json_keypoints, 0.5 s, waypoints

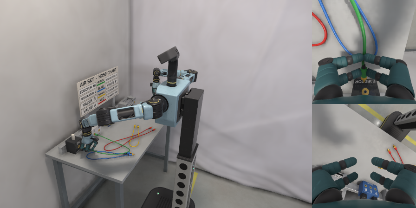R 319 -410 240, 0 0 -100, -50 87 0, 26, tips 19 -21 109, 19 22 109, -19 21 109, -19 -21 109. L 520 285 37, -7 0 -100, 5 100 0, 0, tips 19 6 108, 19 -8 108, -19 -11 107, -19 11 107. Base. Camera -320 1239 971, 32 -85 -42, -93 -38 4
{"right": {"points": [319.1, -410.1, 360.0, 330.5, -430.1, 240.0, 307.6, -390.0, 240.0], "thumb": [18.6, -20.9, 109.2], "index": [18.6, 21.5, 109.2], "middle": [-18.6, 21.1, 109.0], "ring": [-18.6, -20.8, 109.1]}, "left": {"points": [528.0, 285.1, 156.9, 520.4, 295.2, 37.1, 519.3, 275.3, 37.2], "thumb": [18.6, 5.8, 107.7], "index": [18.6, -8.0, 108.1], "middle": [-18.6, -11.3, 107.0], "ring": [-18.6, 11.1, 107.0]}, "base": [0.0, 0.0, 0.000]}

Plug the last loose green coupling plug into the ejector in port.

{"right": {"points": [318.8, -410.4, 359.9, 330.3, -430.4, 239.9, 307.2, -390.1, 240.0], "thumb": [18.6, -21.6, 109.4], "index": [18.6, 21.5, 109.3], "middle": [-18.6, 21.0, 109.1], "ring": [-18.6, -20.7, 109.2]}, "left": {"points": [551.6, 283.6, 149.9, 544.0, 293.7, 30.2, 542.9, 273.8, 30.2], "thumb": [18.6, -7.6, 95.3], "index": [18.6, 11.8, 88.1], "middle": [-18.6, 8.1, 89.1], "ring": [-18.6, -7.9, 89.2]}, "base": [-0.1, 0.1, 0.000]}
